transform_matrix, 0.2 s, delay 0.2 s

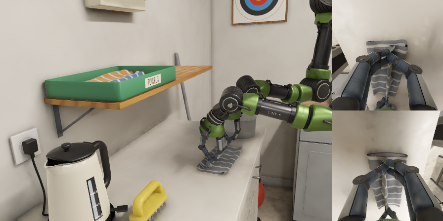R 423 52 50, -1 0 -100, -100 -2 1, 0, tips 0 -8 145, 12 4 147, -12 4 147. L 436 265 49, 0 0 -100, 100 -9 0, 0, tips 0 7 145, 12 -4 147, -12 -2 146. Base. Camera 162 1137 482, 44 -86 -26, -89 -45 -5
right matrix: 0.020 -1.000 -0.006 0.423 -1.000 -0.020 -0.002 0.052 0.002 0.006 -1.000 0.050; gripper: 0.000; thumb: 0.000 -0.008 0.145; index: 0.012 0.004 0.147; middle: -0.012 0.004 0.147
left matrix: 0.093 0.996 -0.002 0.436 0.996 -0.093 0.001 0.265 0.000 -0.002 -1.000 0.049; gripper: 0.000; thumb: 0.000 0.007 0.145; index: 0.012 -0.004 0.147; middle: -0.012 -0.002 0.146
base: 0.000 0.000 0.000

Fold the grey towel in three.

right matrix: 0.020 -1.000 0.000 0.415 -1.000 -0.020 -0.005 0.052 0.005 0.000 -1.000 0.039; thumb: 0.000 0.021 0.127; index: 0.012 -0.020 0.134; middle: -0.012 -0.019 0.133
left matrix: 0.092 0.996 -0.003 0.427 0.996 -0.092 0.001 0.266 0.001 -0.003 -1.000 0.037; thumb: 0.000 -0.021 0.127; index: 0.012 0.020 0.133; middle: -0.012 0.019 0.134
